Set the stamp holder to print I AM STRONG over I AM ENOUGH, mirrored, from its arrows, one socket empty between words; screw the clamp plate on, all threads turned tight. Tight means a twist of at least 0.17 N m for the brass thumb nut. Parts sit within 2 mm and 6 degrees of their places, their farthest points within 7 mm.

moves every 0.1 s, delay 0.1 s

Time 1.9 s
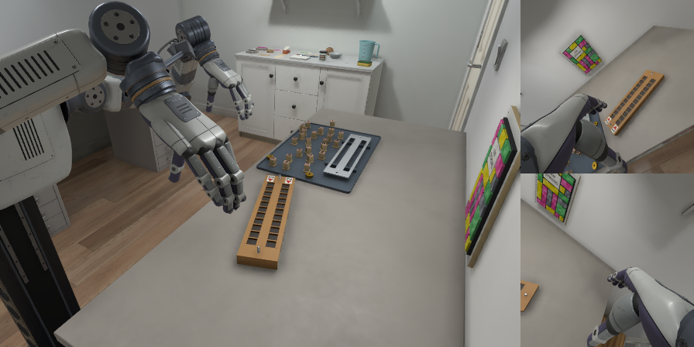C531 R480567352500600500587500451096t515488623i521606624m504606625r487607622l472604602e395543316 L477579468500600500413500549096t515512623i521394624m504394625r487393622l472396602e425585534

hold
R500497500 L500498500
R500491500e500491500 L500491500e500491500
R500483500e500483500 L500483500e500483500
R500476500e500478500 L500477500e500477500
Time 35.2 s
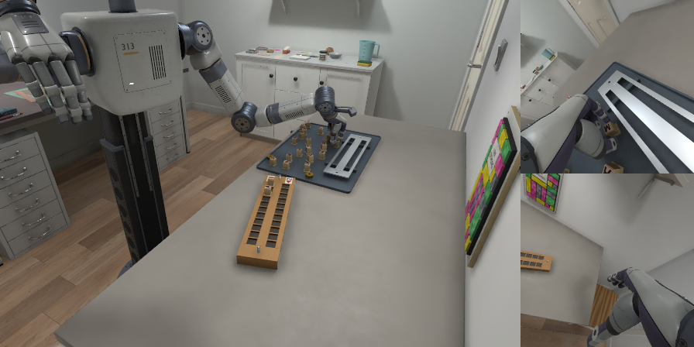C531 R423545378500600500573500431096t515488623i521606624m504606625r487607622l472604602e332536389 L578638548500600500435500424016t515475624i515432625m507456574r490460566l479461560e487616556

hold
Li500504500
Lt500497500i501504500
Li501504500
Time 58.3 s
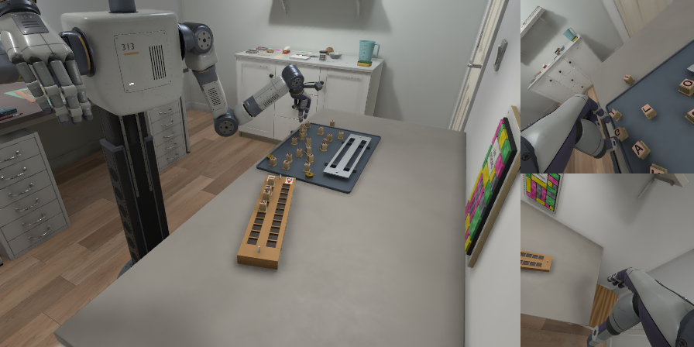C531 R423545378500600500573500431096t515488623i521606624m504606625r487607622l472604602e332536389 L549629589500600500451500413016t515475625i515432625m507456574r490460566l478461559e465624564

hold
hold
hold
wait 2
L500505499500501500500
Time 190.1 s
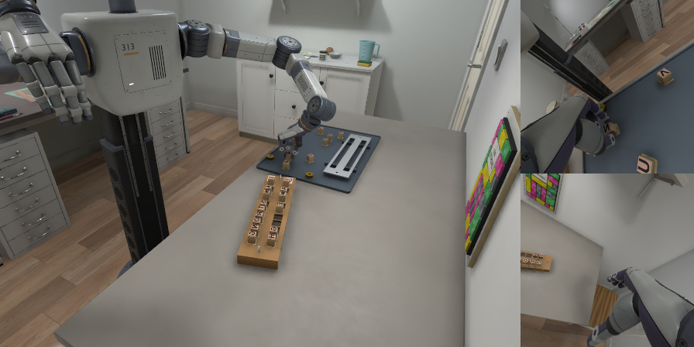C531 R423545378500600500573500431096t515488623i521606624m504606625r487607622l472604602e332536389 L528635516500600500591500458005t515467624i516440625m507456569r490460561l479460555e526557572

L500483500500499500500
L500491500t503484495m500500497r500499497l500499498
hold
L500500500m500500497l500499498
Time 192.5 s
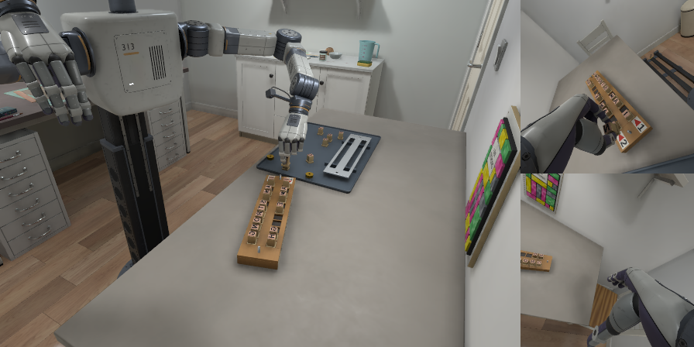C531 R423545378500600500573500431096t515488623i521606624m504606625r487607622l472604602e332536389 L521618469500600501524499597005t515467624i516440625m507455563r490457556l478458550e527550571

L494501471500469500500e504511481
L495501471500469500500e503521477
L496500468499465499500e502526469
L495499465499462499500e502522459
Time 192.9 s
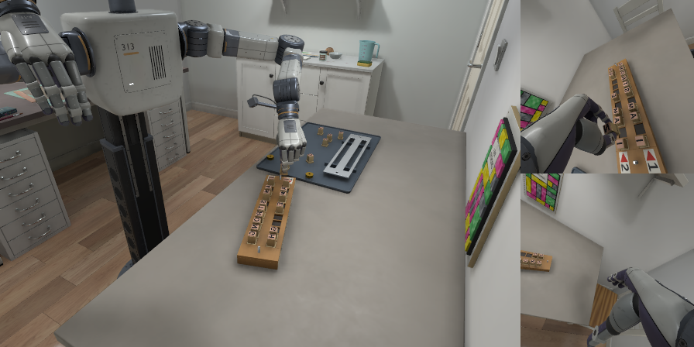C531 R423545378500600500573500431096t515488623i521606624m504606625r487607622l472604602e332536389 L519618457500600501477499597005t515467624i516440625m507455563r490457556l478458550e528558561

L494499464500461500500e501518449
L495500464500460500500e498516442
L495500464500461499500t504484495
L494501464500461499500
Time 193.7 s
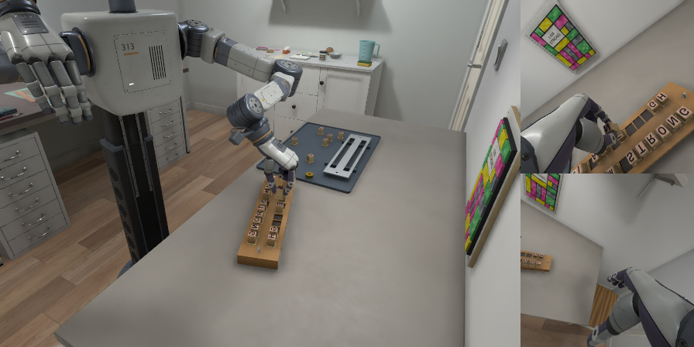C531 R423545378500600500573500431096t515488623i521606624m504606625r487607622l472604602e332536389 L514621428500600500403500526005t517467624i516439625m507455563r490457556l478458550e519569513

L499525492500490500500t501484495
L500523498
L500517500500499500500
L500509500
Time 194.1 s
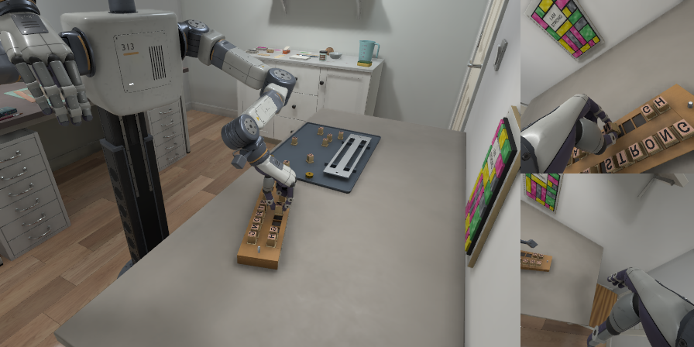C531 R423545378500600500573500431096t515488623i521606624m504606625r487607622l472604602e332536389 L514630426500600500401500516005t517467624i516439625m507455563r490457556l478458550e515574509

hold
hold
L500500500
hold
hold
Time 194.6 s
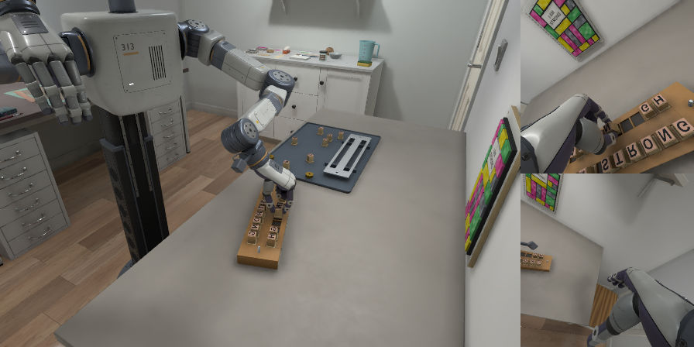C531 R423545378500600500573500431096t515488623i521606624m504606625r487607622l472604602e332536389 L514631426500600500401500516005t517467624i516439625m507455563r490457556l478458550e515575509

hold
Lt500485495i502516494
L500501500500504500500
L500502500500509500500
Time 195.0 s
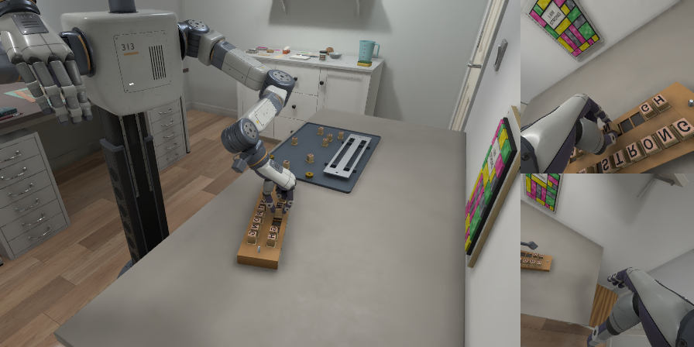C531 R423545378500600500573500431096t515488623i521606624m504606625r487607622l472604602e332536389 L514631425500600500402500518005t516467624i516439625m507455563r490457556l478458550e515574509

L500503500500508500500
L500504500
L499505500500501500500e501499501
L500505500
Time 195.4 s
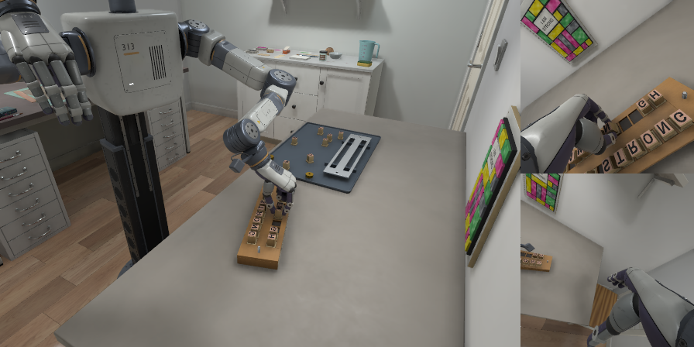C531 R423545378500600500573500431096t515488623i521606624m504606625r487607622l472604602e332536389 L514633425500600500403500525005t516467624i516440625m507455563r490457556l478458550e516574511

L500506501
hold
hold
hold
L500502500500500500500
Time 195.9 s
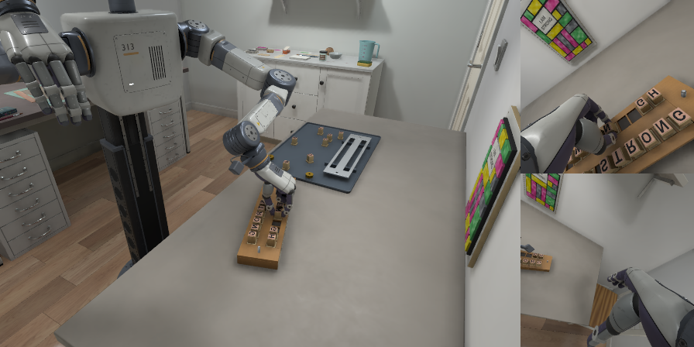C531 R423545378500600500573500431096t515488623i521606624m504606625r487607622l472604602e332536389 L514634425500600500403500525005t517467624i516440625m507455563r490457556l478458550e516575511

Lt500491497i501509497
Lt500498500i500502500
Lt500502500i500498500
Lt500504500i500496500
Lt500506500i500494500m500500502r500501502l500501501
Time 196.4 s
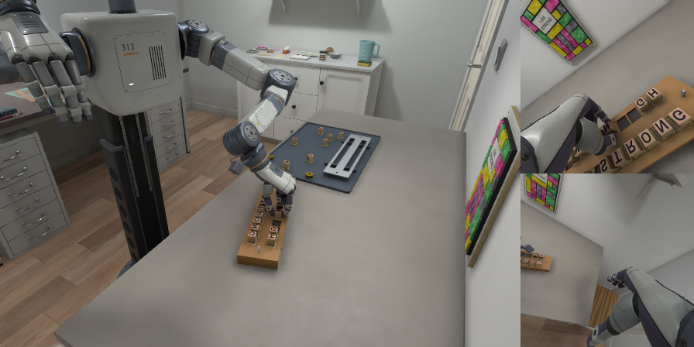C531 R423545378500600500573500431096t515488623i521606624m504606625r487607622l472604602e332536389 L514634426500600500403500525009t516470624i516437625m507455563r490457556l478458550e516575511

Lt499505500i499494500m500499504r500503503l501503503
Li499494500m500500506r500502506l500501504
Li499495500m499500506r500501504l501502504
L500496500i499499500l501501505
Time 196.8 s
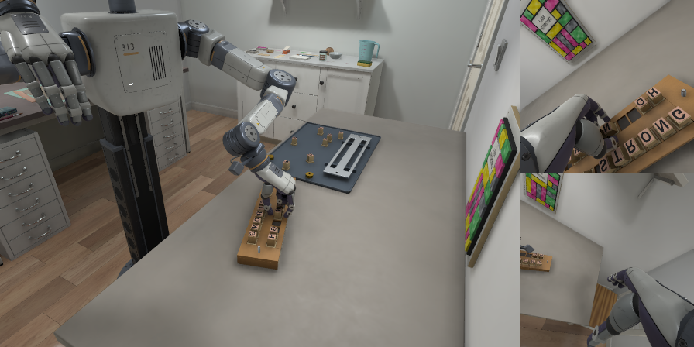C531 R423545378500600500573500431096t515488623i521606624m504606625r487607622l472604602e332536388 L514634426500600500403500525017t516475624i515430625m507455569r490460561l478460555e516575511

L500486500i500502500r500499504
L502477503500499500500m500500502r500500504l500499503
L505470509500497500500r500500503l500500502
L510471520500494500500r500500502e512485515
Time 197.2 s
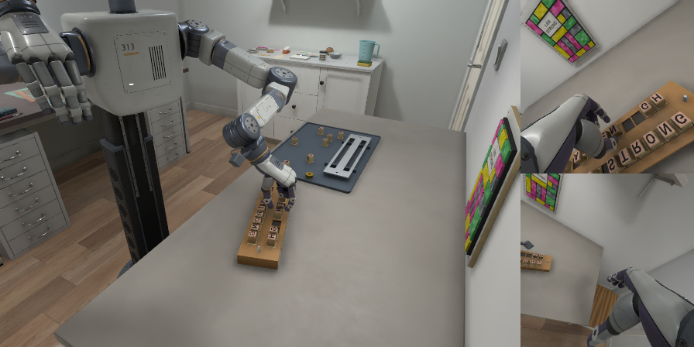C531 R423545378500600500573500431096t515488623i521606624m504606625r487607622l472604602e332536388 L515625427500600500403500523017t516475624i515431625m506455572r490460565l479461559e518572512

L517479534500490500500m500501501
L524488545500487500500
L527496553500485500500m500501501
L529499556500483500500m500500502e512498544
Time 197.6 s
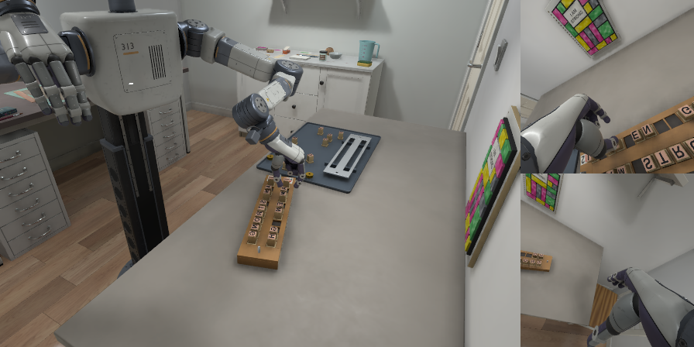C531 R423545378500600500573500431096t515488623i521606624m504606625r487607622l472604602e332536389 L524619445500600499400501506016t516475624i515432625m506456573r490460566l479461560e524569527

L528501555501483501500e510496544
L528500556501483501500m500500501e507495545
L528500556500483500500e504495545
L529500556500483500500e502493545
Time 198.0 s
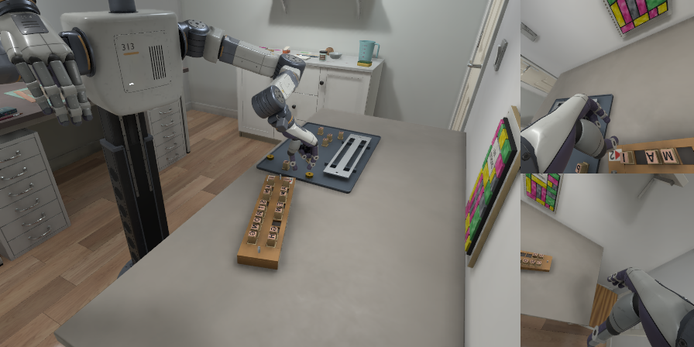C531 R423545378500600500573500431096t515488623i521606624m504606625r487607622l472604602e332536389 L536619469500600499402500481016t516475624i515432625m506456574r490460566l479461560e527567546

L529501556501483500500
L529500555501483500500
L528500556501483500500
L528500556500483500500
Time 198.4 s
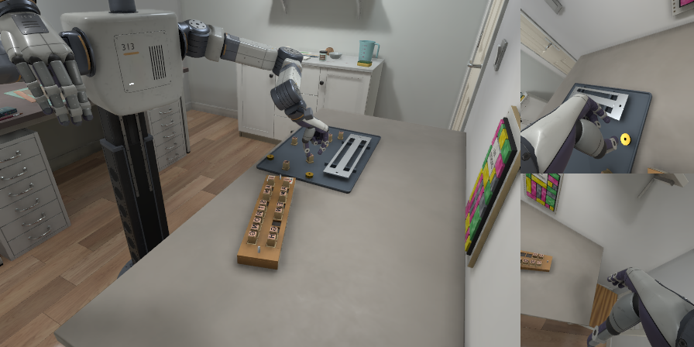C531 R423545378500600500573500431096t515488623i521606624m504606625r487607622l472604602e332536389 L549619493500600500410500457016t516475624i515432625m506456574r490460566l479461560e526564565

L529500556500483500500e492487539
L529500556500483500500e491485536
L528500555501483500500e490487533
L528500556501483500500e490486529
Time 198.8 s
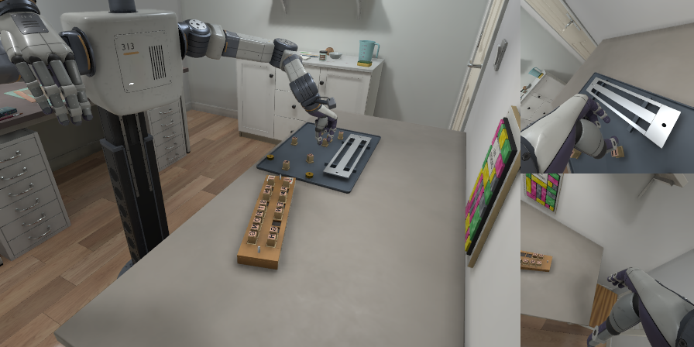C531 R423545378500600500573500431096t515488623i521606624m504606625r487607622l472604602e332536389 L561619517500600500424500435016t516475624i515432625m506456574r490460566l479461560e522559581

L528500555500484500500
L529499555500484500500
L529500557501483500500
L528500556500483500500
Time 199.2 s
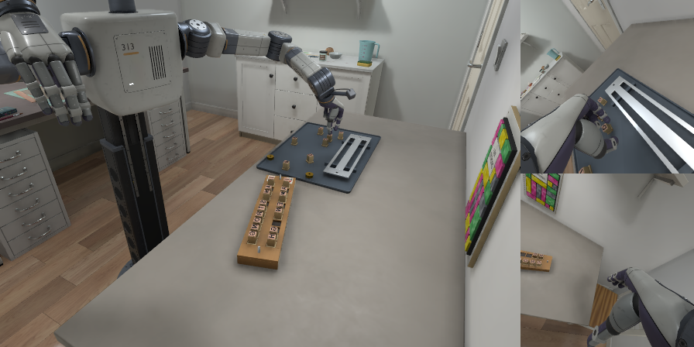C531 R423545378500600500573500431096t515488623i521606624m504606625r487607622l472604602e332536389 L573619541499600500442500419016t516475624i515432625m506456574r490460566l479461560e518554591

L528501556500483499500
L527503553501484499500
L523509545501486500500
L517516534500489500500
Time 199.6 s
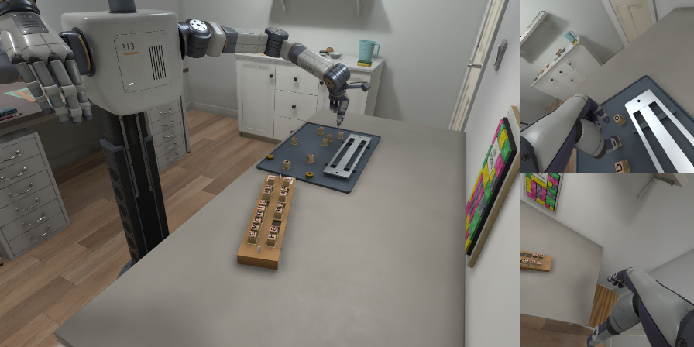C531 R423545378500600500573500431096t515488623i521606624m504606625r487607622l472604602e332536389 L585621563500600500463500407016t516475624i515432625m506456574r490460566l479461560e516552594

L510522520500494499500
L505522509
L502516503501499500500
L500508500
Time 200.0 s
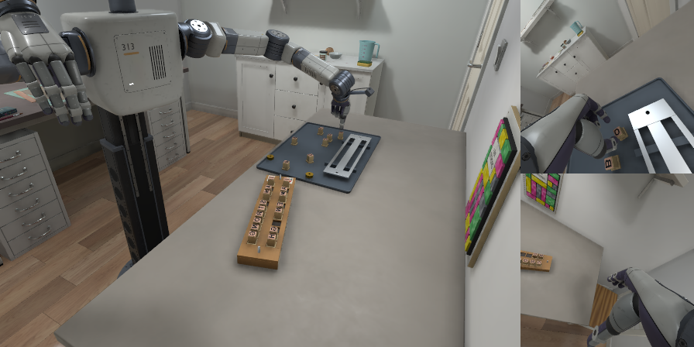C531 R423545378500600500573500431096t515488623i521606624m504606625r487607622l472604602e332536389 L588629569500600500468500405016t516475624i515432625m506456574r490460566l479461560e516555593

hold
hold
L500500500
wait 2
L500505500500499500500
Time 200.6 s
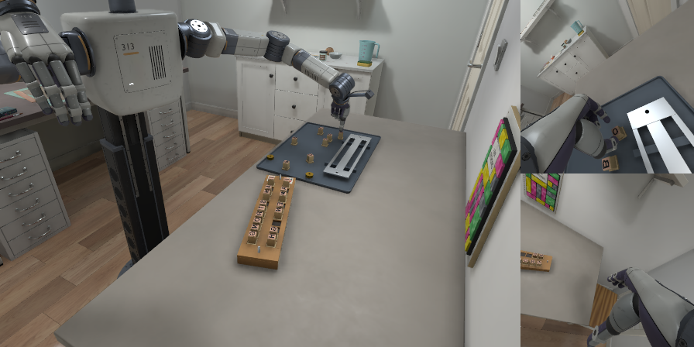C531 R423545378500600500573500431096t515488623i521606624m504606625r487607622l472604602e332536389 L587630569500600500468500405016t516475624i515432625m506456574r490460566l479461560e516555592

L500511500500498500500
L500515500500498500500
L500515500
L500513500
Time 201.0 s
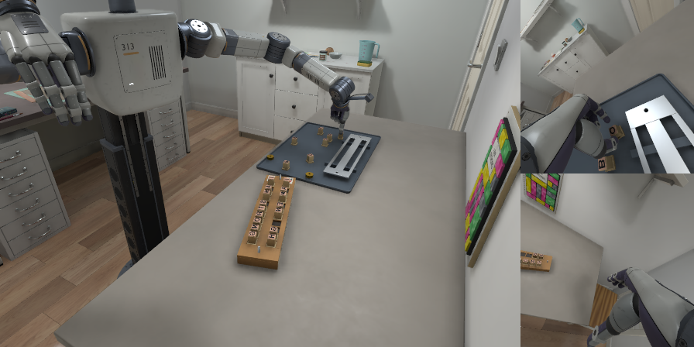C531 R423545378500600500573500431096t515488623i521606624m504606625r487607622l472604602e332536389 L587635569500600500471500404016t516475624i515432625m506456574r490460566l479461560e517558590

L500509500
L500505500
hold
hold
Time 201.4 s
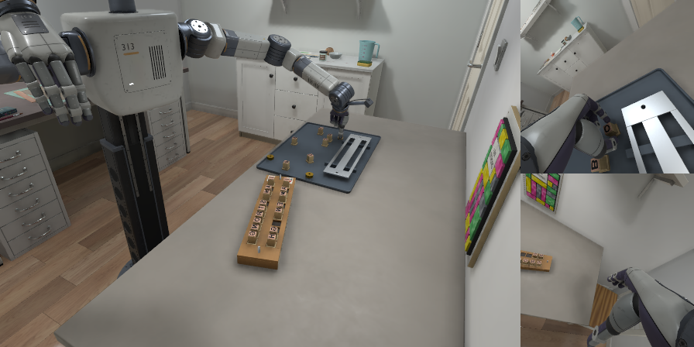C531 R423545378500600500573500431096t515488623i521606624m504606625r487607622l472604602e332536389 L588638569500600500471500404016t516475624i515432625m506456574r490460566l479461560e517559590

Lt500495500i500505500
hold
Li500505500
Lt499496500i500505500
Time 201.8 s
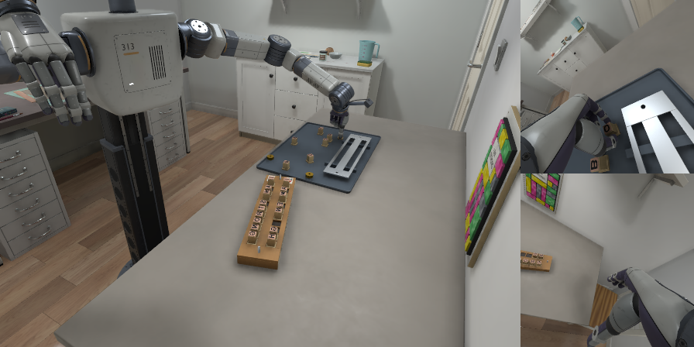C531 R423545378500600500573500431096t515488623i521606624m504606625r487607622l472604602e332536389 L588638569500600500471500404009t516470624i515436626m506456574r490460566l479461560e517559590

Li500505500
Lt500496500i501506500
Lt501496499i501505499
Lt502490497i502510496m500500497r500500497l500499498
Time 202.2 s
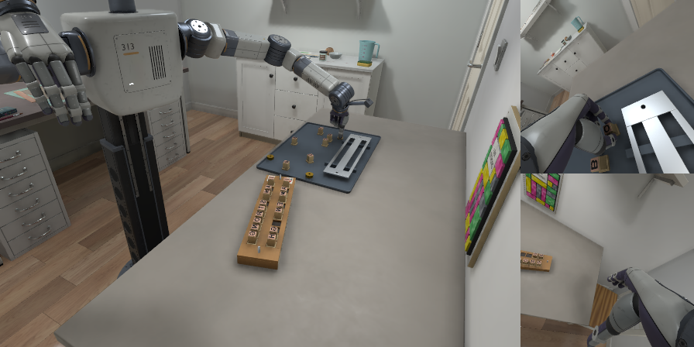C531 R423545378500600500573500431096t515488623i521606624m504606625r487607622l472604602e332536389 L588638569500600500471500404007t515469625i516439626m506456574r490460566l479461560e517559590

Lt502483494i503516493l501500497
Lm500500497r500500497l501499497
L500499500t501483494i502517494m500500497r500500497l501499497
L500494500m500500497r500500497
